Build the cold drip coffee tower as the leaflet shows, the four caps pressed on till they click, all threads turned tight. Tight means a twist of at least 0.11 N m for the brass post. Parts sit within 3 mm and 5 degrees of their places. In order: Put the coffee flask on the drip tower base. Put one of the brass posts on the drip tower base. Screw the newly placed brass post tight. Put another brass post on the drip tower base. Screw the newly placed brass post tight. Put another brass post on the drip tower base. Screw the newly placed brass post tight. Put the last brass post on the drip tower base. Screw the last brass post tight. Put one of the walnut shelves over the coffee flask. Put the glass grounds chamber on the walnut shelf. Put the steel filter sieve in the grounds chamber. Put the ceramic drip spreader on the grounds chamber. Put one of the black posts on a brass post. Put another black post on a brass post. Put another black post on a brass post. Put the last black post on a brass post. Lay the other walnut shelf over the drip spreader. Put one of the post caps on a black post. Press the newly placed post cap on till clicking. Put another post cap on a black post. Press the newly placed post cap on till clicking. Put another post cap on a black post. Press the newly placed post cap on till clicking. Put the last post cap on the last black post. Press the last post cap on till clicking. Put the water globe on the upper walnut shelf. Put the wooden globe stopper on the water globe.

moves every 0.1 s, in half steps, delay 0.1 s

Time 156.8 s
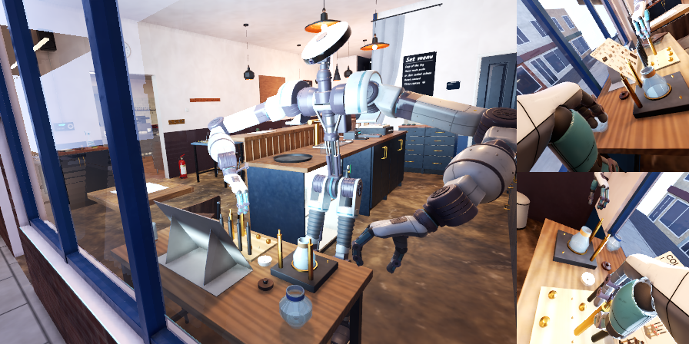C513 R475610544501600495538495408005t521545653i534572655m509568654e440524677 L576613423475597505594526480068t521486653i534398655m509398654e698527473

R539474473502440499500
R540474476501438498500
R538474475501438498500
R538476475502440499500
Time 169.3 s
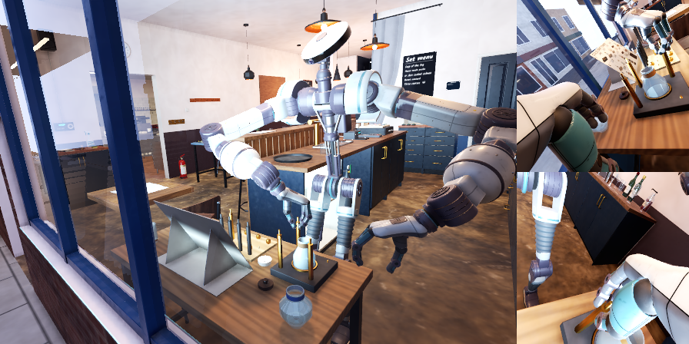C513 R533615506503600501600497495004t520544653i534572654m508566653e443529587 L576613423474597505594526480068t521486653i534398655m509398654e698527473

R500504506497570497500
R503504505499564498500e487526563
R505504505499564498500t505518494m500496499e503576580
R503504505498564499500e512588578
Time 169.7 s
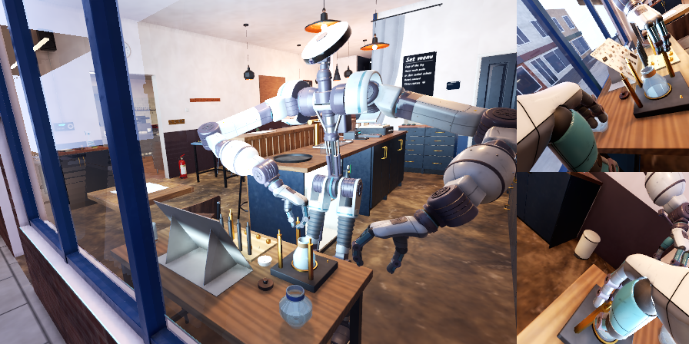C513 R533615506503600499580496440004t519544653i534571654m508566653e438534605 L576613423474597505594526480068t521486653i534398655m509398654e698527473

R505504505498564499500
R505504504498566499500
R505504504498572501500
R505504504498582501500
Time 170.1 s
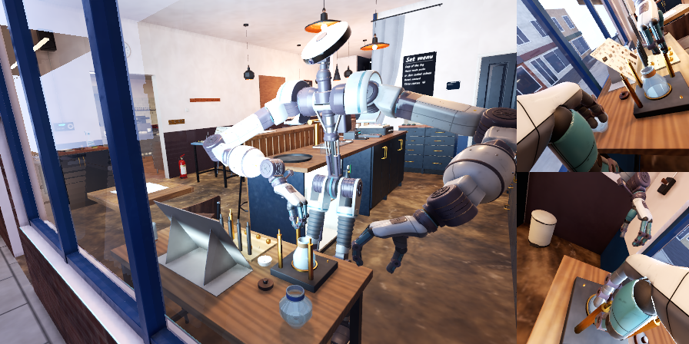C513 R533615507503600497547496412004t520544653i534572655m509566653e442546615 L576613423474597505594526480068t521486653i534398655m509398654e698527473

R506502502498578501500
R506502502498546501500
R504502499498516501500
hold
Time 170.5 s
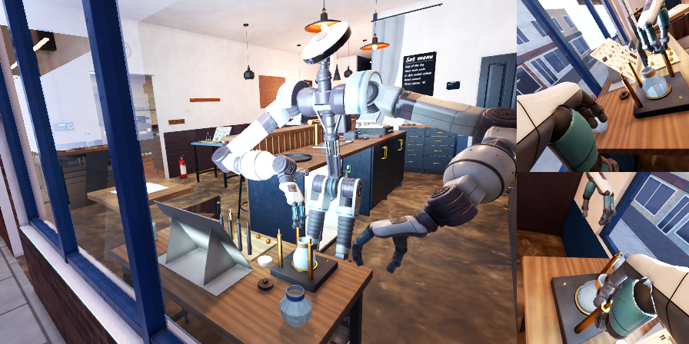C513 R533615507501600496506496400004t520544653i534572655m509566653e452564621 L576612423474597505594526480068t521486653i534398655m509398654e698527473

Rt505519494i497488496m500497499
Rt503512496i498492497m500498499
Rt501503500i500498500m500499500
Rt500499500i501500500m500501500
Ri500501500
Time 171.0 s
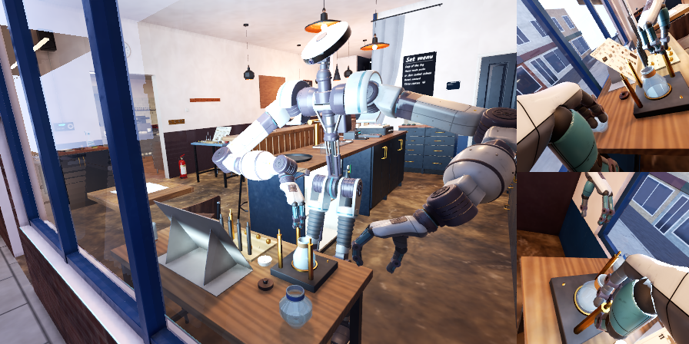C513 R533615507501600495505495400006t520542653i535573655m509566653e452564621 L576613423475597505594526480068t521486653i534398655m509398654e698527473

Rt500500499m500502500
Rt500500499i499502499m500502500
R504502501t500497500i500504500m500505501
Rt501494500i500507500m500513501
Rt502494500m501514501
Rt501497501i499502500m501512501
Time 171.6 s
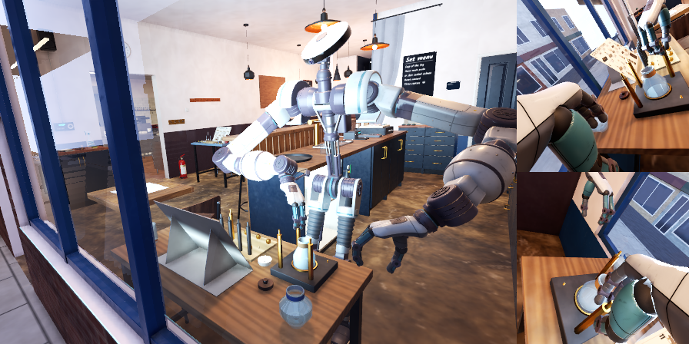C513 R533615507501600495505495400021t521537653i534580655m509578654e452565621 L576613423475597505594526480068t521486653i534398655m509398654e698527473

R500500500500488500500t501500501m500502501
R500498500500454500500t500501500m500498500e461442489
R498498499502424501500i500499500
R495496496500420500500m500498500
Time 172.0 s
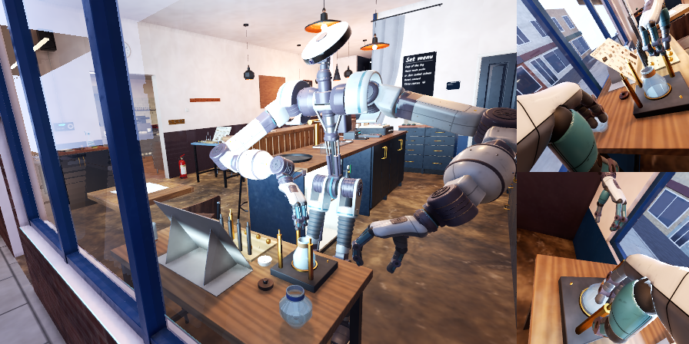C513 R534615507501600495528495404022t521537653i533579655m509580654e449560620 L576612423474597505594526480068t521486653i534398655m509398654e698527473

R497496497501430498500
R499498498501436496500
R499498498503438497500
R497498497502438499500
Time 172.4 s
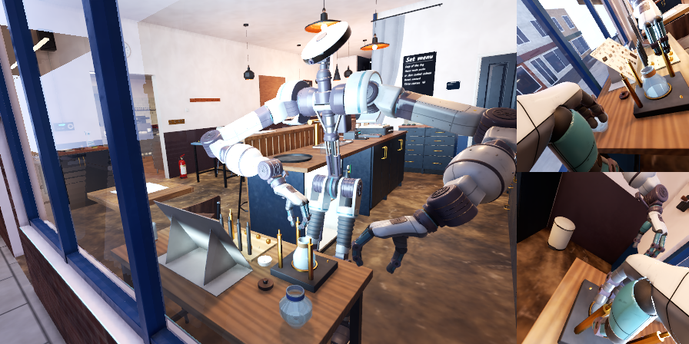C513 R533615507502600496573496431021t521537653i533579655m509579655e440540611 L576613423475597505595526480068t521486653i534398655m509398654e698527473

R497498497502438499500
R499500498502438499500
R501500498502432499500e522516452
R501498496502422499500
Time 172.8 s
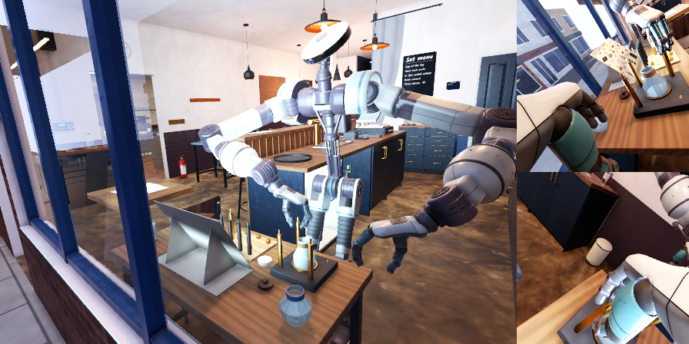C513 R533615507504600498596496472021t521537653i533579655m509579655e439532600 L576613423475597505595526480068t521486653i534398655m509398654e698527473

R503500497502412499500
R503500497502400501500e547498397
R503500497503390503500
R504498495503386503500e567480378
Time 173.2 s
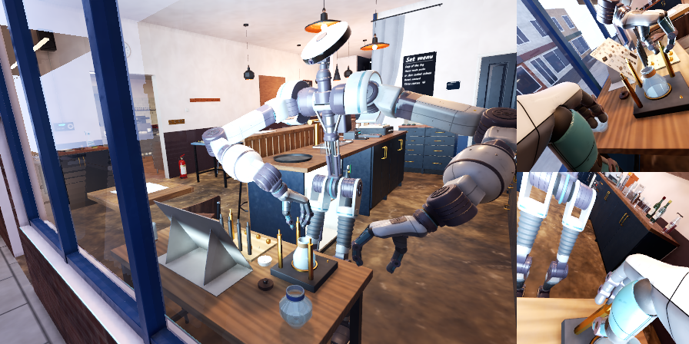C513 R533615507505600500592495540021t521537653i533579655m509579655e447535584 L576613423475597505595526480068t521486653i534398655m509398654e698527473

R505500497503384503500
R505498497501382504500e570468391
R504500499501382504500
R502498499501384504500e563458416
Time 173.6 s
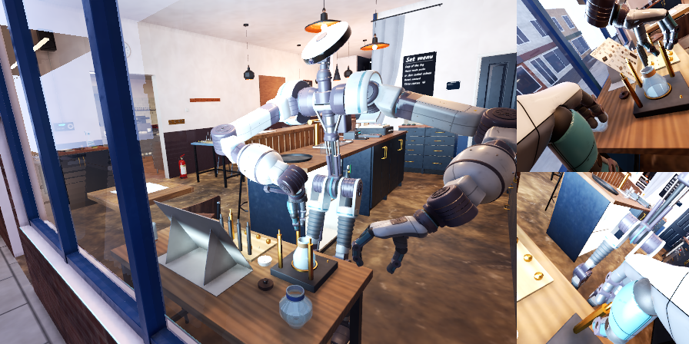C513 R533615506503600503529496596021t521537653i533579655m509579655e460530561 L576613423475597505595526480068t521486653i534398655m509398654e698527473

R504498501501386504500i500499500m500499500
R504496501503418505500t500503500i500496500m500496500
R502500501503464505500t500504500i500495500m500495500
R498500499t500504500i500495500m500495500
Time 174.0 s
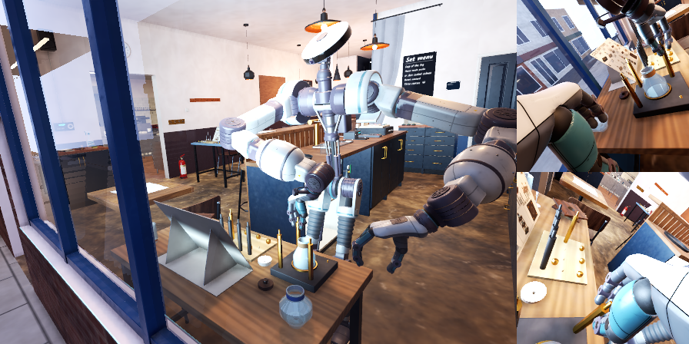C513 R534615506499600505462495592017t521538653i534576655m509576655e470523547 L577613423475597505594526480068t521486653i534398655m509398654e698527473

Rt500504500i500495500m500495500
Rt500504500i500494500m500495500
Rt500499500i500494500m500495500
Ri500500499m500494500
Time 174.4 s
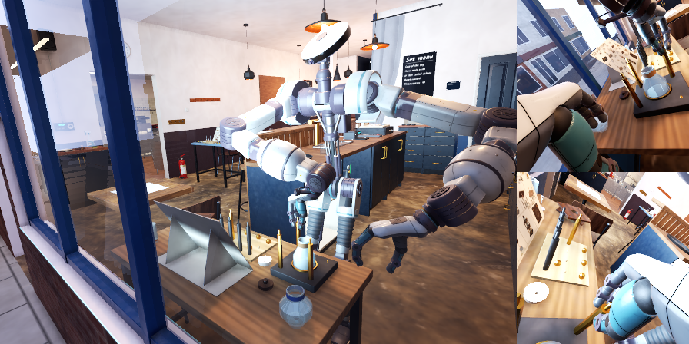C513 R534615506498600505461495592009t521541653i534571655m509570655e471523546 L576613423475597505595526480068t521486653i534398655m509398654e698527473

Rt501506498i499496498m500498498
Rt502515496i498493497m500496497
R501500498500502500500t502519495i498490497m499494496
R501500498498534499500t501513497i499492498m499495498e488508513
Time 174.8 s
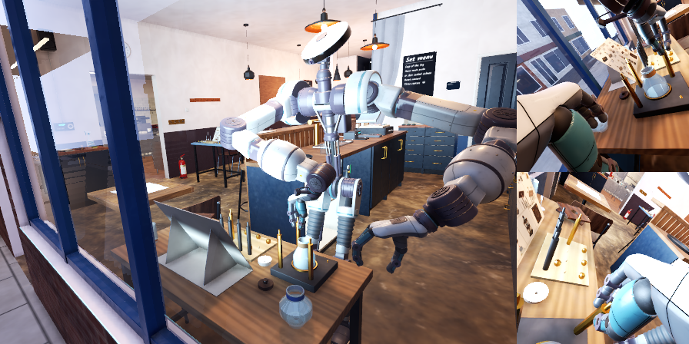C513 R534615506498600505461495592006t521543653i534571655m509569654e471523546 L576613423475597505594526480068t521486653i534398655m509398654e698527473

R498504499498580499500
R496504501501608498500t502512496i498491497e452540561
R495504503501616498500t503514495i497490496m500495497
R495504503499616498500t503516495i497490496m500494497e436536590
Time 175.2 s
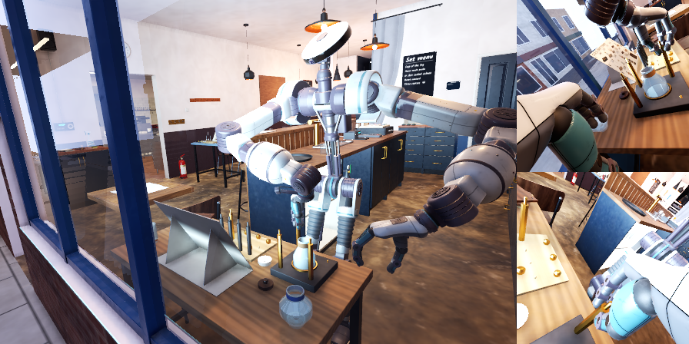C513 R534615506500600505520496598005t520544653i534570655m508568654e466527553 L576613423474597505594526480068t521486653i534398655m509398654e698527473

R497504503499616498500t504518494
R497504503499618498500e431526614
R497504503499618496500
R496504505497610495500e440514620
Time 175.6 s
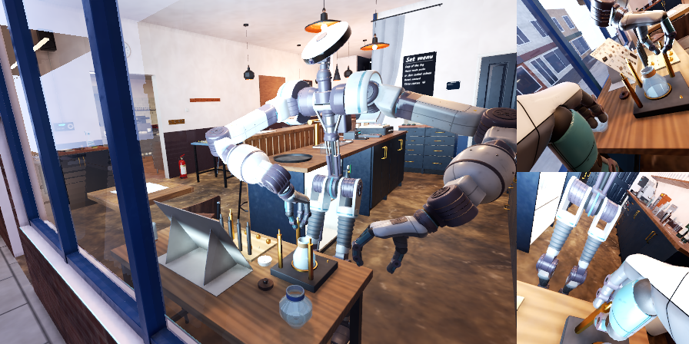C513 R533615506503600503593497537004t520544653i534570655m509567653e449535580 L576613423474597505594526480068t521486653i534398655m509398654e698527473

R496502505497602497500
R499502504497594497500
R501502504497582497500e468494578
R501502504497572497500e481506569
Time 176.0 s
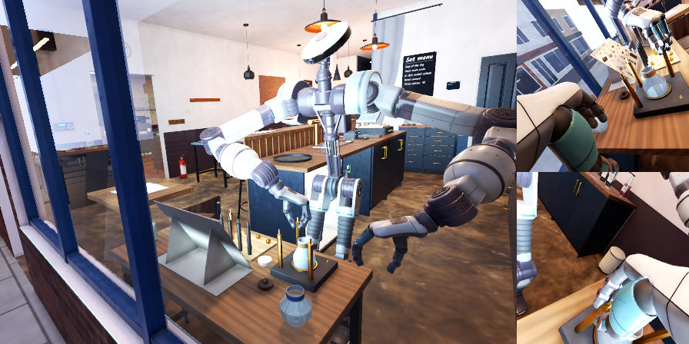C513 R533615506503600500595497468004t520544652i534570655m509567654e440534599 L576613423474597505594526480068t521486653i534398655m509398654e698527473

R503502505497568497500e499554579
R503502505498568499500e514584585
R503502505498566499500
R503504503498566501500
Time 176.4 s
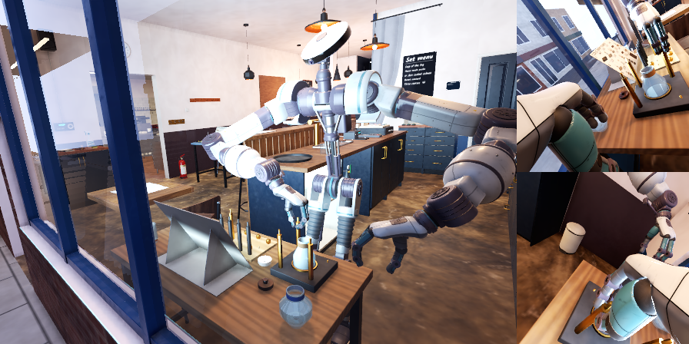C513 R533615507503600498572496430004t520544652i534570655m509567654e441543611 L576613423474597505594526480068t521486653i534398655m509398654e698527473

R503504503498570501500
R503504503498580501500
R503502503498584501500t504515496i498491497m500496498
R504502501498560501500t502506498i499496499m500498499
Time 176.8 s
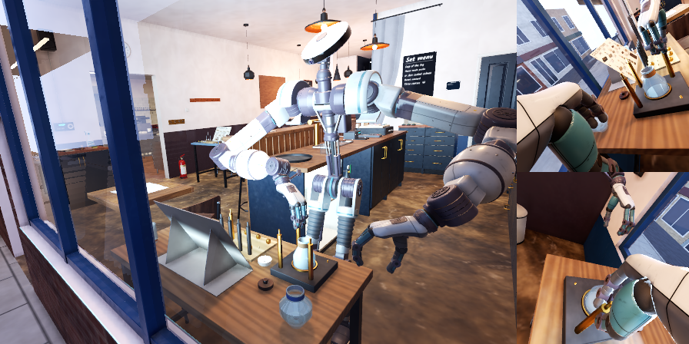C513 R533615507502600497524496403004t520544652i534570655m509567654e449559621 L576613423474597505594526480068t521486653i534398655m509398654e698527473

R502502501497526503500t500499500i500500499m500499500
Ri500501500m500501500
R502502501
Rt500499500i500501500m500502500
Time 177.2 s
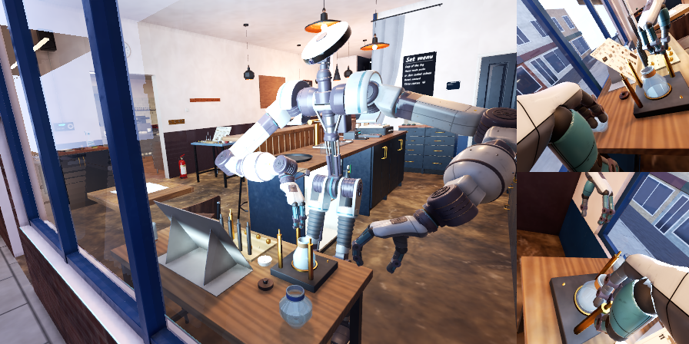C513 R533615507500600495505495400007t520542653i534572655m509568654e455569623 L576612423474597505594526480068t521486653i534398655m509398654e698527473

Rt500498500i499502500m500503500
Rt501494500i500507499m500509500
Rt501494500i499508499m500511500
Rt501496501i500505500
R500500500500498500500t501500501i500501501m500503501
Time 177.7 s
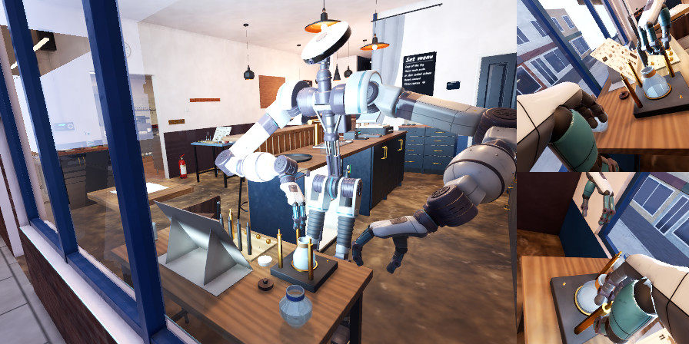C513 R533615507500600495505495400019t520537653i534578654m509577654e455569623 L576613423474597505594526480068t521486653i534398655m509398654e698527473

R500500500500470500500
R500498500500434500500i500499500m500498501
R496496499501418498500
R494496498502422499500
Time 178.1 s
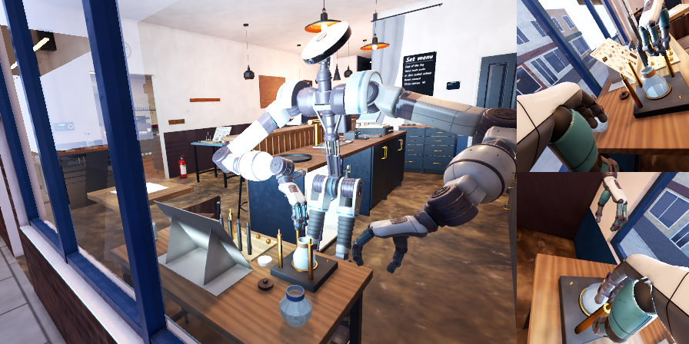C513 R534615507500600495529495404022t521537654i534579655m509580655e450562622 L576612423474597505594526480068t521486653i534398655m509398654e698527473

R497498497502428499500
R499498496501432496500
R499498496501432496500
R497498497502432499500
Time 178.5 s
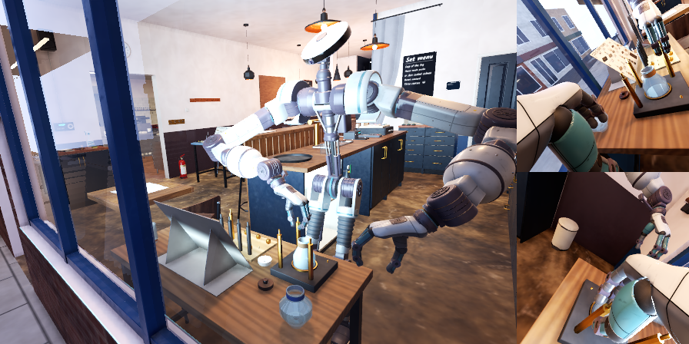C513 R533615507502600496575496434021t521537654i534579655m509578655e441544612 L576613423475597505595526480068t521486653i534398655m509398654e698527473

R499498498502432499500
R501498498502426499500
R501500498502414499500
R501500496504404501500e539494399
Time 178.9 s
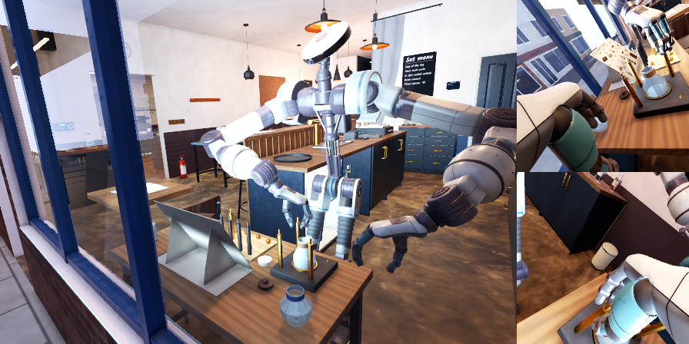C513 R533615507504600498598496481021t521537654i534579655m509578655e442539600 L576613423475597505595526480068t521486653i534398655m509398654e698527473

R504500495504396501500
R504498495504388501500e560480375
R505498497503384503500
R505496497501384502500e568468384
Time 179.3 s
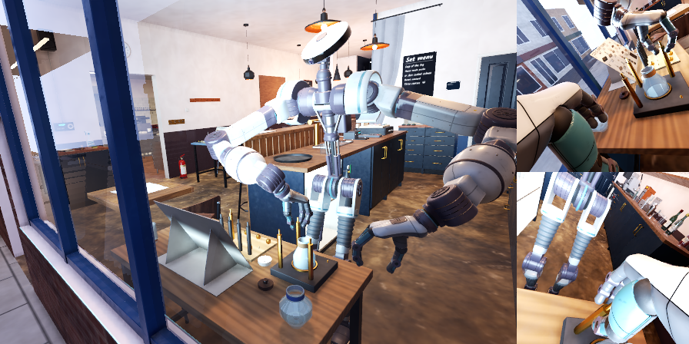C513 R533615506505600502577495563021t521537654i534579655m509578655e455536571 L576613423475597505595526480068t521486653i534398655m509398654e698527473

R504500499503384503500
R502498499501382504500e566462406
R504498499501382504500
R504498499501392504500t500503500i500498500m501497500e548454432
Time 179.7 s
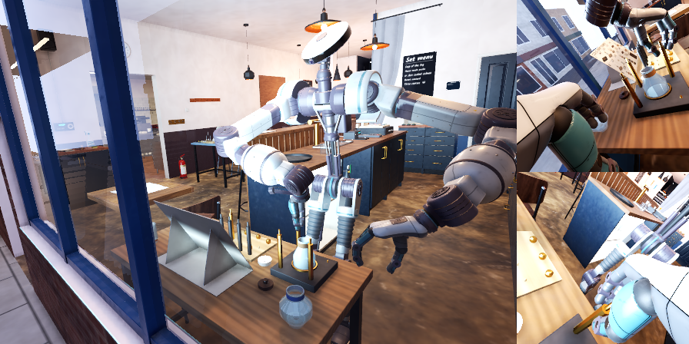C513 R533615506502600504501496600021t521537654i534579655m509578655e467529553 L576613422475597505595526480068t521486653i534398655m509398654e698527473

R504500501501432504500t500506500i500495500m501494500
Rt500506500i500495500
Rt500506500i500494500m500494500
Rt500501500i500494500m500494500
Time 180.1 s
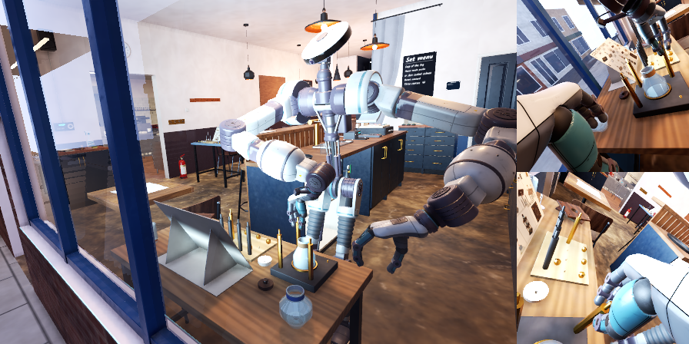C513 R534615506499600504461496592012t521541654i534575655m510573655e470525548 L577613423474597505594526480068t521486653i534398655m509398654e698527473

Rt500501499i500494499m500497499
Rt501508498i499498499m499497498
Rt502516496i499497498m499495497
Rt502521493i498494497m499492496
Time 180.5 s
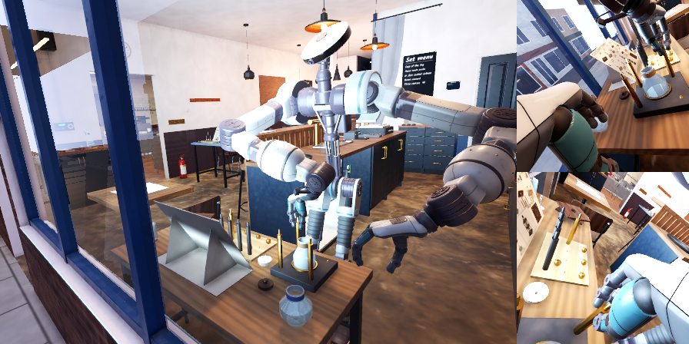C513 R534615506498600504461495592008t521542654i534571655m509570655e471525547 L576613423475597505594526480068t521486653i534398655m509398654e698527473

Rt502516495i499494498m500494497
R499500502500506500500t502517495i498492498m500493497e501494498
R499502502500548500500t502518494i498491497m499493497e488486507
R498504501500590500500t502520493m499492496e468504533
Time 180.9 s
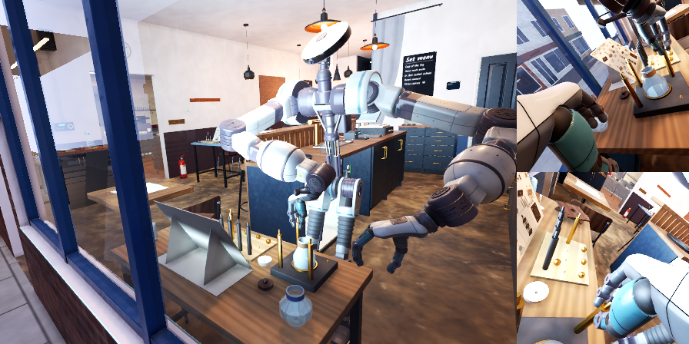C513 R534615506498600504467496594006t521544653i534572655m509569654e470523548 L576612422474597505594526480068t521486653i534398655m509398654e698527473

R496504501501604498500
R497504503501602498500
R497504503501604498500m500494497
R497504503499610498500
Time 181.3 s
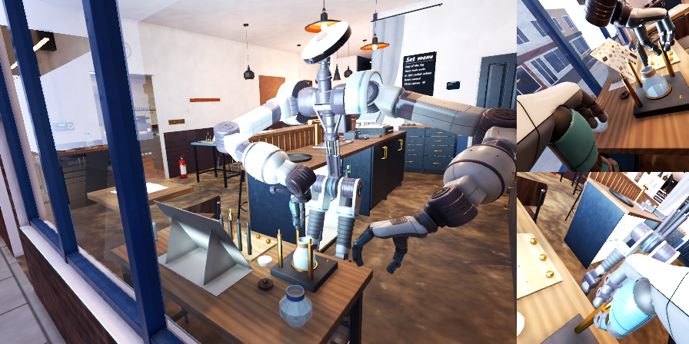C513 R533615506500600504532496595005t521544653i534571654m509568654e463528557 L576613423475597505595526480068t521486653i534398655m509398654e698527473

R496504505499614498500e431534616
R498504506499616498500
R498502506499612496500e440516620
R498502506497604495500
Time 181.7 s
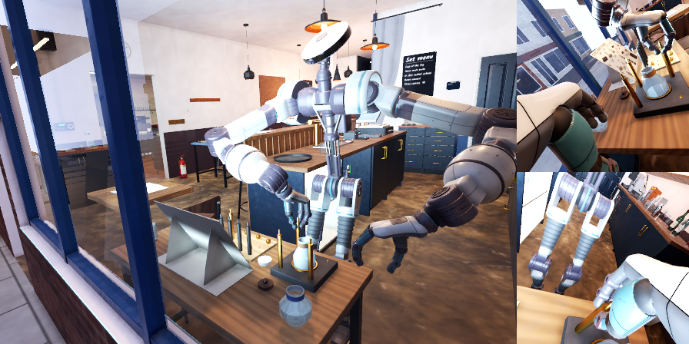C513 R533615506502600502592497539005t520544653i534571654m509569654e449535579 L576613423474597505594526480068t521486653i534398655m509398654e698527473

R501502504497596497500
R501502504497584497500
R503502505497576497500e484524579
R503502503499572498500e507570587
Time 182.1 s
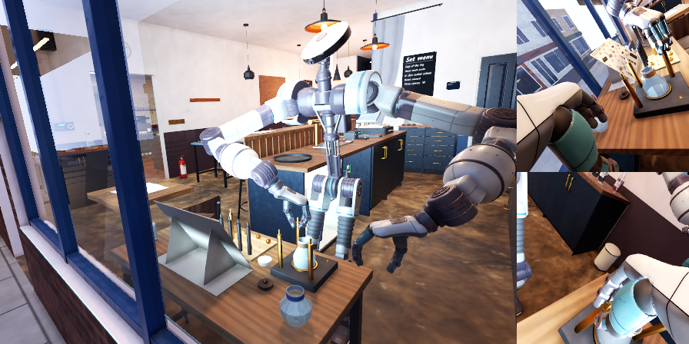C513 R533615506504600499595496469005t520545653i534571654m509569654e441535600 L576613423474597505594526480068t521486653i534398655m509398654e698527473

R503502503498570499500e522590585
R503502503498568499500
R503502503498566499500
R504504501498572501500
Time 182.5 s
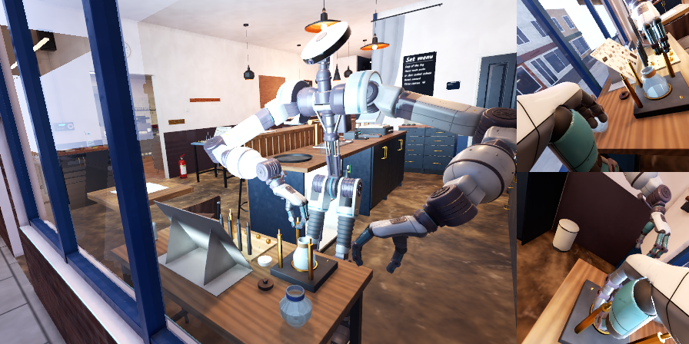C513 R533615507503600498566496425005t520545653i534571654m509569654e443550616 L576612423474597505594526480068t521486653i534398655m509398654e698527473

R504502501498582501500
R504502501498584501500
R502502499498556501500t505519494i498490497
R502502499
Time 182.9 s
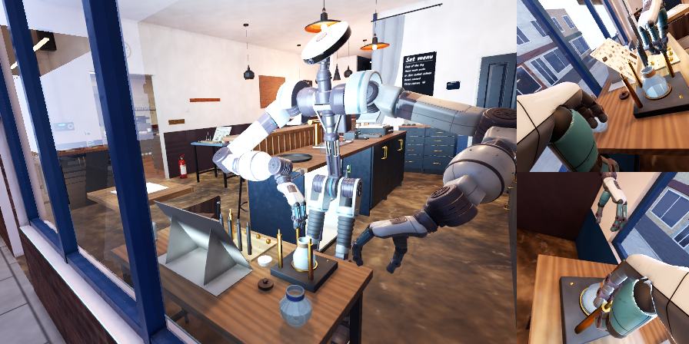C513 R533615507502600496515496401005t520545653i534571654m509569654e454568624 L576613423474597505594526480068t521486653i534398655m509398654e698527473

R502502499499504502500
hold
Rt504516495i498493497m499494498
Rt501506498i499497499m500498499
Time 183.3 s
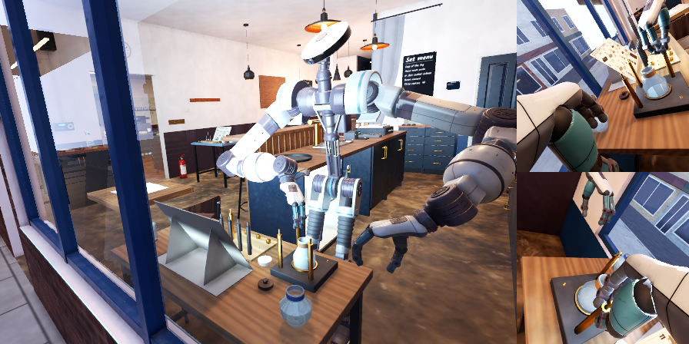C513 R533615507501600495505495400005t520544653i534571655m509569654e457571624 L576612423475597505594526480068t521486653i534398655m509398654e698527473

Rt500499500i500501500m500501500
hold
Ri500501500m500501500
Rt501500500i500501500m500502500
Rt500498500i500503500m500504500
Rt501494500i500507500m501509501
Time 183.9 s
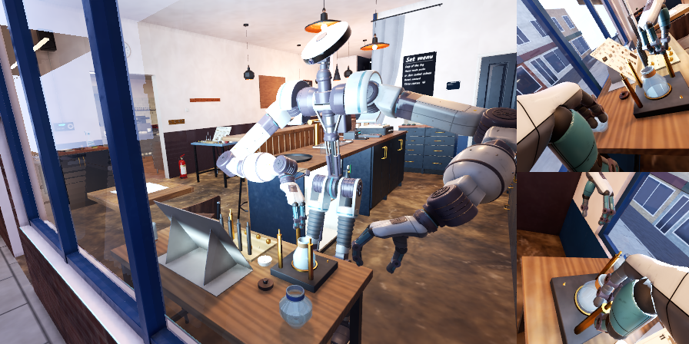C513 R533615507501600495506495400009t520542653i534573655m509571654e457571624 L576613423475597505594526480068t521486653i534398655m509398654e698527473

R500500500t502493500m501510501
Rt501497500i499504500m500506501
Rt501500500i499501500m500501500
hold
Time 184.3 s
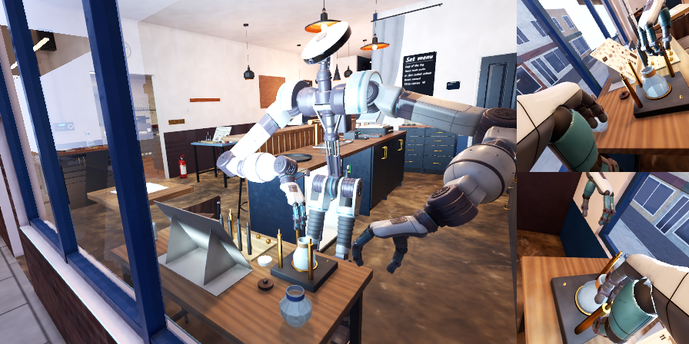C513 R533615507501600495506495400022t521536653i534579655m509580655e457571624 L576613423474597505594526480068t521486653i534398655m509398654e698527473

R500500500500496500500m500499500
R500500500500466500500
R500498500500432500500
R496496499500418500500
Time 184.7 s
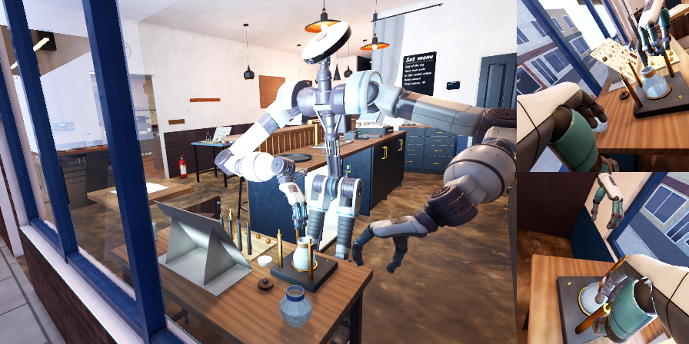C513 R534615507501600496523496403021t521537653i533579655m509579655e455568624 L577613423474597505594526480068t521486653i534398655m509398654e698527473

R496498499501422498500
R497498497501428496500
R497496495501430496500
R499496496502430499500
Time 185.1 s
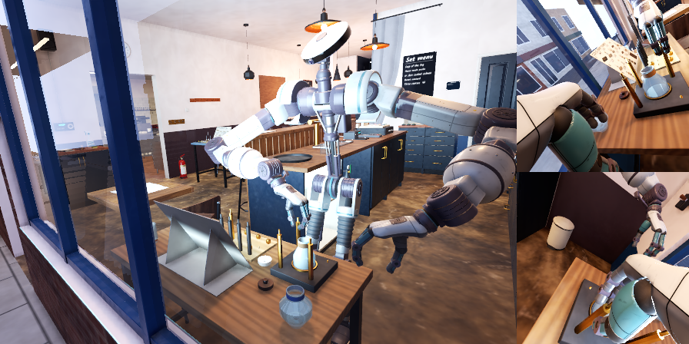C513 R533615507502600496572495431021t521537653i533579655m509579655e443550616 L576613423475597505595526480068t521486653i534398655m509398654e698527473

R499500498502430499500
R499500498502428499500
R499500498502420499500
R501500496502410499500
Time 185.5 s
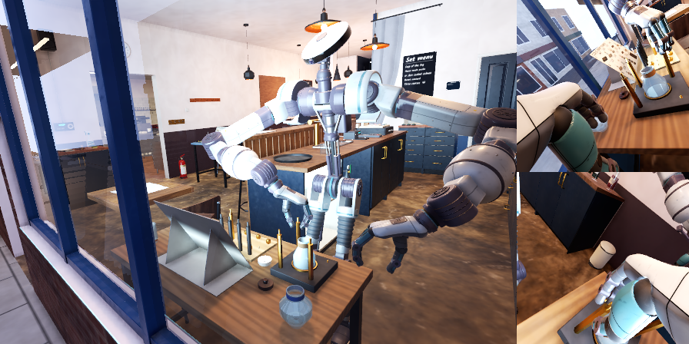C513 R533615507504600498597496478021t521537653i533579655m509579655e442542604 L576613423475597505595526480068t521486653i534398655m509398654e698527473

R504498495502402501500e540490393
R504498495503394503500
R503498497503386503500e558476373
R505500497503384503500
